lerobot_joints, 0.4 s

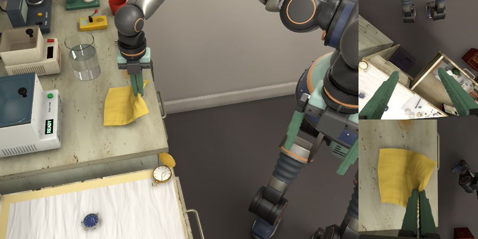R joints 31 107 -46 99 103 -74 -39, 299 -554 69, 0 0 -100, -58 82 0, 3. L joints 120 -5 -92 66 -60 98 -108, 404 -74 268, 0 0 -100, 0 100 0, 80. Torso joints 323. Camera 807 -77 751, -54 -36 -76, -55 83 -1
{"right_j1.pos": 30.8, "right_j2.pos": 107.0, "right_j3.pos": -45.7, "right_j4.pos": 99.0, "right_j5.pos": 102.6, "right_j6.pos": -74.5, "right_j7.pos": -38.7, "right_grip.pos": 3, "left_j1.pos": 120.5, "left_j2.pos": -4.6, "left_j3.pos": -92.1, "left_j4.pos": 66.1, "left_j5.pos": -60.2, "left_j6.pos": 97.9, "left_j7.pos": -107.7, "left_grip.pos": 100, "t1.pos": 322.9}

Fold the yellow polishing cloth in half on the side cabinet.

{"right_j1.pos": 30.0, "right_j2.pos": 102.1, "right_j3.pos": -41.7, "right_j4.pos": 89.6, "right_j5.pos": 100.9, "right_j6.pos": -78.8, "right_j7.pos": -43.4, "right_grip.pos": 6, "left_j1.pos": 120.5, "left_j2.pos": -4.6, "left_j3.pos": -92.2, "left_j4.pos": 66.1, "left_j5.pos": -60.2, "left_j6.pos": 97.9, "left_j7.pos": -107.7, "left_grip.pos": 100, "t1.pos": 322.9}
